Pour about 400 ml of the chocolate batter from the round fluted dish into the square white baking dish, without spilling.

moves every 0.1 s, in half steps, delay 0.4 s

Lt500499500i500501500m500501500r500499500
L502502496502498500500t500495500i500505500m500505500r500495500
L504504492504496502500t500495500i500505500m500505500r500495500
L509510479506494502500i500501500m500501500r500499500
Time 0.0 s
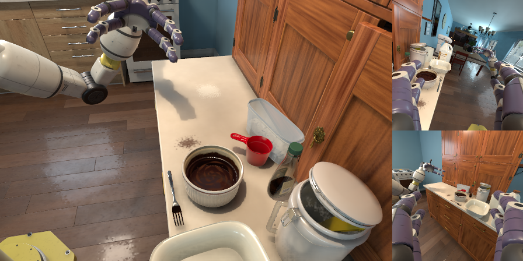C542 R405572248561511578579490440202t529383735i529616735m471616735r471384735e284657180 L457571427515507401406469483202t529617735i529383734m471383734r471617734e377662502

L516518469510490503500t500493502i500511503m500511503r500489503
L523526455516486505500t500500501i500501500m500501500r500499500
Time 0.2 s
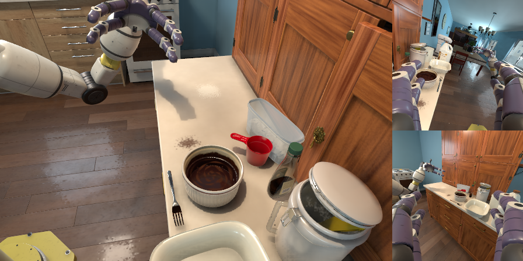C542 R405572248561511578579490440202t529383735i529616735m471616735r471384735e284657180 L457572427515507401407469483202t529616735i529384735m471384735r471616735e377662502

L527530442522480507500t500494502i500512503m500512503r500488503
L530534434524478507500t500502499i500498499m500498499r500502499
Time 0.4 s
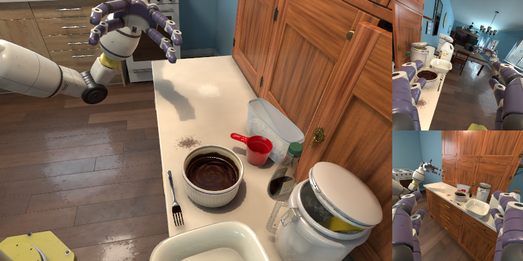C542 R405572248561511578579490440202t529383735i529616735m471616735r471384735e284657180 L458572426517509402407468481198t529612735i529388735m471388735r471612735e377662502

L534538432524476507500t500495501i500508502m500508502r500492502
L534538434524476507500t500504498i500493497m500493497r500507497
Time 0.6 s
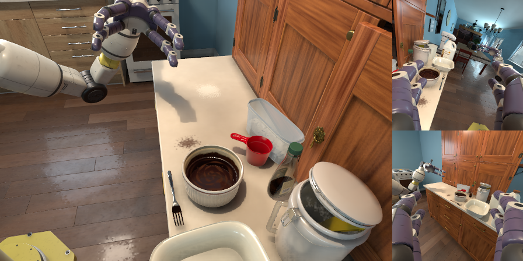C542 R405572248561511578579490440202t529383735i529616735m471616735r471384735e284657180 L460575422520514403408468476190t529608736i529393736m471393736r471607736e377661503

L534538434524476507500i500494498m500494498r500506498
L534538432524476507500i500493498m500493498r500507498
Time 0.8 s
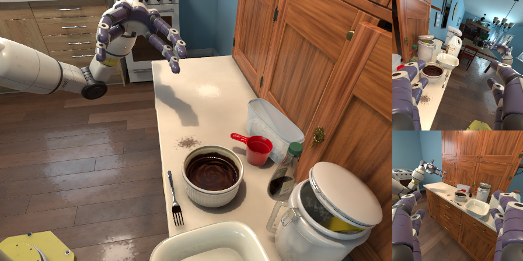C542 R405572248561511578579490440202t529383735i529616735m471616735r471384735e284657180 L464579416527523406411468467185t529607737i529396737m471396737r471604737e377659506

L536540434522476505500
L534540436522476505500
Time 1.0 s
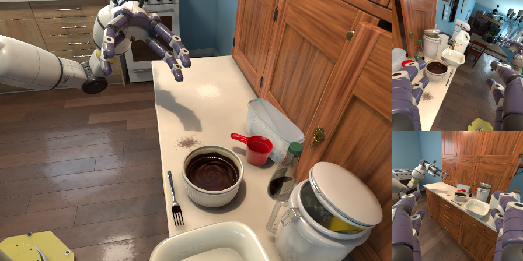C542 R405572248561511578579490440202t529383735i529616735m471616735r471384735e284657180 L468583409533532411415469457184t529606736i529397737m471397737r471603737e377654510

L534540436522478505500
L529534446520482503500
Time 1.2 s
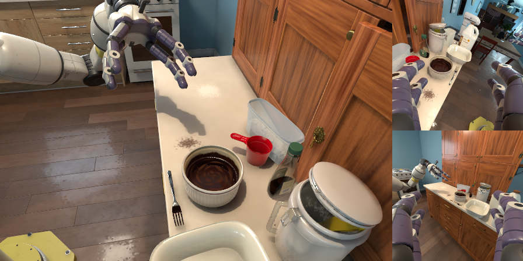C542 R405572248561511578579490440202t529383735i529616735m471616735r471384735e284657180 L472588402539542418420470447194t529610735i529391735m471391735r471609735e380647515

L522526465514488501500
L515516477508492500500
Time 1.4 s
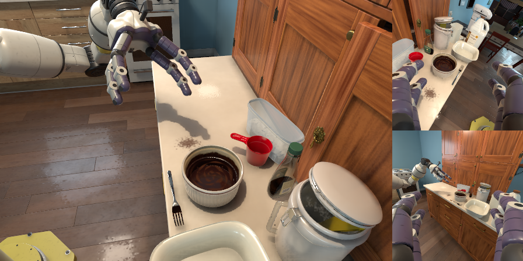C542 R405572248561511578579490440202t529383735i529616735m471616735r471384735e284657180 L476593395544550426426473438195t529611734i529390735m471390735r471610735e383637519

L513516477504494502500
L515516475504494502500e529488480
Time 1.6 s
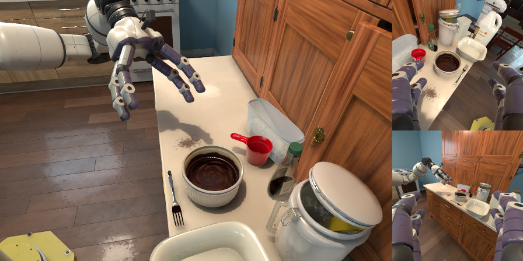C542 R405572248561511578579490440202t529383735i529616735m471616735r471384735e284657180 L480598388549558435432478430196t529611734i529390735m471390735r471610735e388623523

L515516477506494502500e538514466
R500500500 L517518477508492502500e547526451
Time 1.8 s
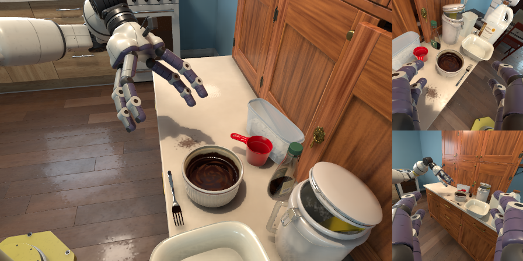C542 R405572248561511578579490440202t529383735i529616735m471616735r471384735e284657180 L482600386551562440436481426196t529611734i529390735m471390735r471610735e392611526

L519524475510492503500e551528445
L520524471512490503500e556524437
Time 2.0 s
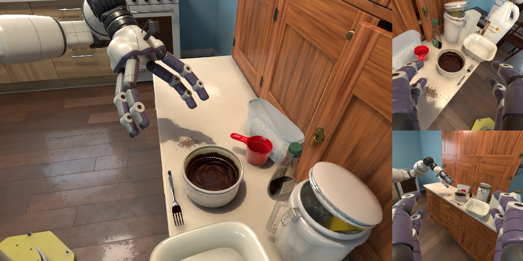C542 R405572248561511578579490440202t529383735i529616735m471616735r471384735e284657180 L484602384552564443438482424196t529611734i529390735m471390735r471610735e394606525

L520526471512490503500
L524528469514488503500
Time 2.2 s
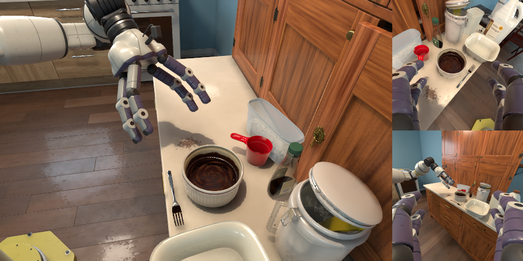C542 R405572248561511578579490440202t529383735i529616735m471616735r471384735e284657180 L485604381553565446440484422196t529611734i529390735m471390735r471610735e398607522

L532538464518484505500
L534542462520482505500
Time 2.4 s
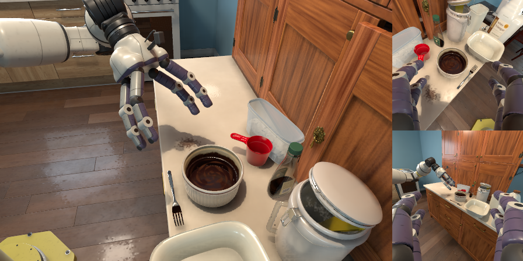C542 R405572248561511578579490440202t529383735i529616735m471616735r471384735e284657180 L487607379554568450443486419196t529611734i529390735m471390735r471610735e404610516

L528538468518484505500
L519526483512488503500
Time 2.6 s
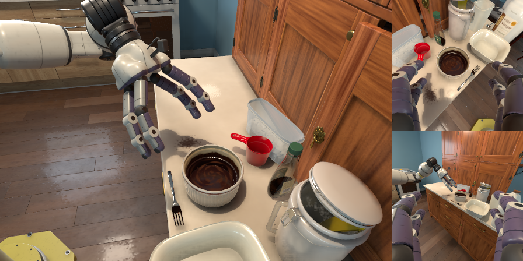C542 R405572248561511578579490440202t529383735i529616735m471616735r471384735e284657180 L490610376554571455446489417196t529611734i529390735m471390735r471610735e409613509

L516518491508492502500
L510512495
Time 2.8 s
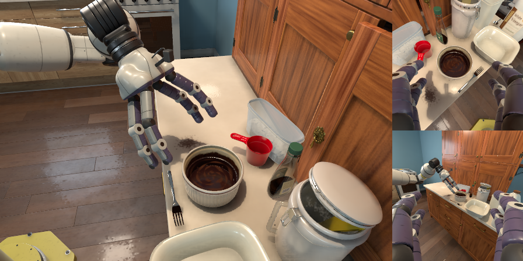C542 R405572248561511578579490440202t529383735i529616735m471616735r471384735e284657180 L494614372555575463451493413196t529611734i529390735m471390735r471610735e416615500

hold
hold
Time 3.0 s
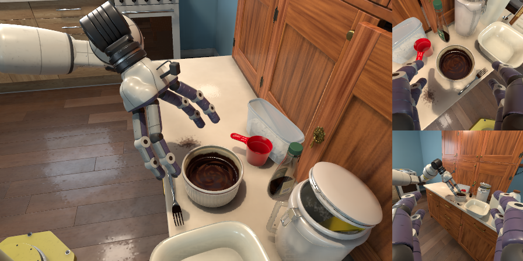C542 R405572248561511578579490440202t529383735i529616735m471616735r471384735e284657180 L496618370556578471456498410196t529611734i529390735m471390735r471610735e422617491

hold
hold
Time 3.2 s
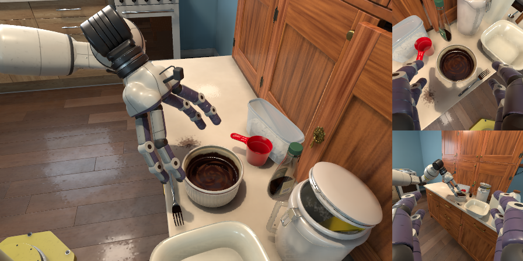C542 R405572248561511578579490440202t529383735i529616735m471616735r471384735e284657180 L498620369556579474458500409196t529611734i529390735m471390735r471610735e424617487

L502506500
L508512500
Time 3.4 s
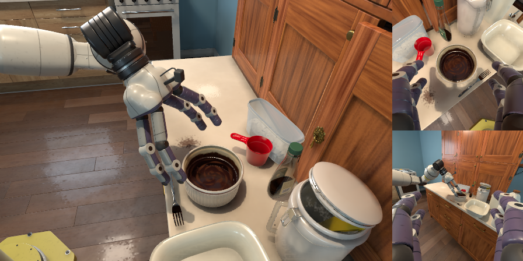C542 R405572248561511578579490440202t529383735i529616735m471616735r471384735e284657180 L498620369556579474458500409196t529611734i529390735m471390735r471610735e424618486

L516524497
L522532495
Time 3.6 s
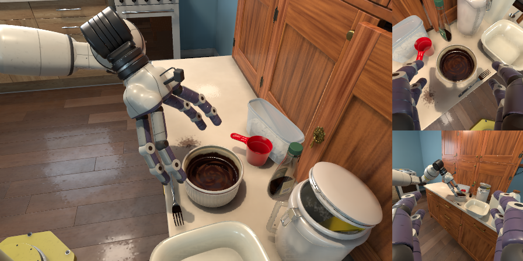C542 R405572248561511578579490440202t529383735i529616735m471616735r471384735e284657180 L498620369556579474458500409196t529611734i529390735m471390735r471610735e424618486

L525540490
L529544488
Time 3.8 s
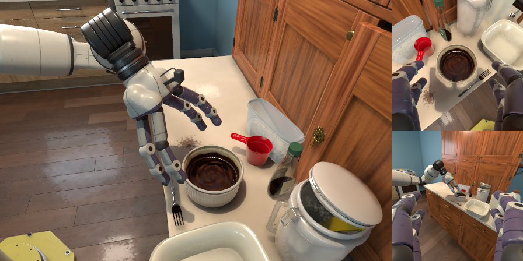C542 R405572248561511578579490440202t529383735i529616735m471616735r471384735e284657180 L498621369556579474458500409196t529611734i529390735m471390735r471610735e424618487

L533548488
L533546488
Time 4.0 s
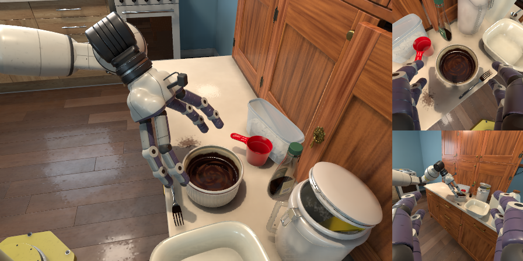C542 R405572248561511578579490440202t529383735i529616735m471616735r471384735e284657180 L500624369556579474458500409196t529611734i529390735m471390735r471610735e424618487

L527542488
L523534489t500492500i500505500m500505500r500495500
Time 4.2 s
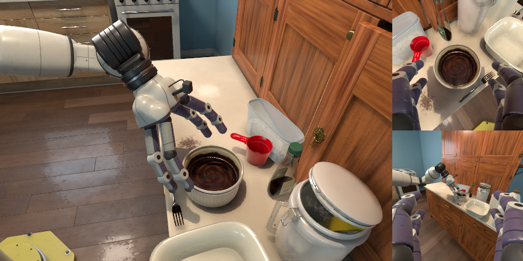C542 R405572248561511578579490440202t529383735i529616735m471616735r471384735e284657180 L503628368555579474458500409196t529611734i529390735m471390735r471610735e423620486

L519528491t500486500i500511500m500511500r500489500
L514522493i500511500m500511500r500489500
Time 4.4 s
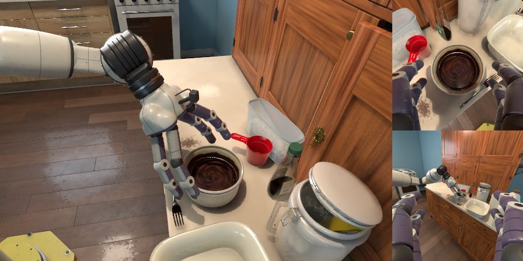C542 R405572248561511578579490440202t529383735i529616735m471616735r471384735e284657180 L507633367555579475458500409196t529611734i529390735m471390735r471610735e423622485

L510514495t500500501i500502501m500502501r500498501
L506508498t500493502i500516503m500516503r500484503e498512494
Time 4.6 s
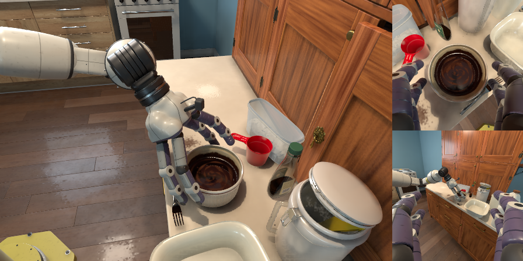C542 R405572248561511578579490440202t529383735i529616735m471616735r471384735e284657180 L510637365555579475458500409195t529610734i529390735m471390735r471610735e423623484

L502504498t500501499i500503499m500503499r500497499e498510496
Lt500500499i500500498m500500498r500500498
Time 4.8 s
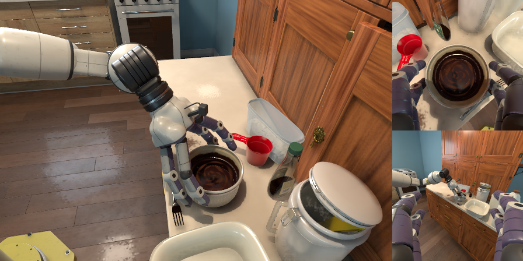C542 R405572248561511578579490440202t529383735i529616735m471616735r471384735e284657180 L512640364555579474458500409175t529599735i529399735m471399735r471601735e423625483

Lt500499500i500500499m500500499r500500499
L500498500t500485502i500519502m500519502r500481502
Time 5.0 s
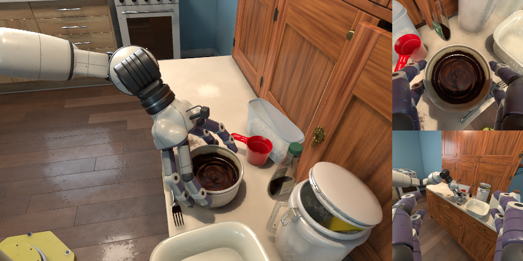C542 R405572248561511578579490440202t529383735i529616735m471616735r471384735e284657180 L513641364556579474458500409174t529600735i529400736m471400736r471600736e423625483

Lt500496500i500503500m500503500r500497500
Lt500502499i500496499r500504499
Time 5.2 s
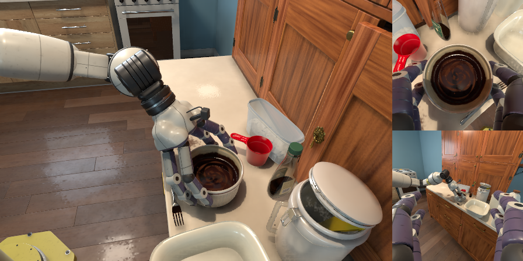C542 R405572248561511578579490440202t529383735i529616735m471616735r471384735e284657180 L513642364556579474458500409164t529597735i529407736m471408736r471592736e423627482

Lt500489500i500516501m500514500r500485500
Lt500474501i500537501m500536500r500464500
